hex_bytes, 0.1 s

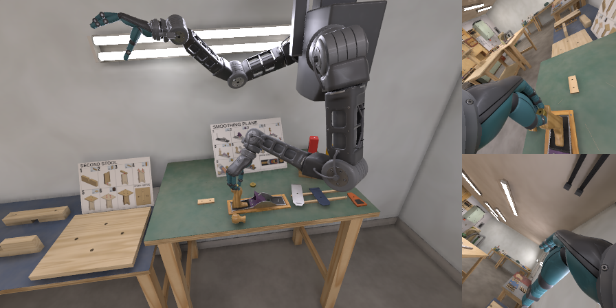R -391 -20 778, -78 57 -27, -54 -82 -19, 96, tips 15 -12 123, 21 106 124, 4 106 125, -13 107 122. L -8 552 741, 0 100 0, 82 0 57, 13, tips 15 -31 125, 21 -60 126, 4 -59 126, -12 -53 122. Base. Camera 680, -3 47 88, 100 5 0

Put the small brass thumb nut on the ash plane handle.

8008008008008008000008008008008008008008008008008008008007FB8087FE7F87FDAA0FF27FD80E800800800800800800800800800800800800800
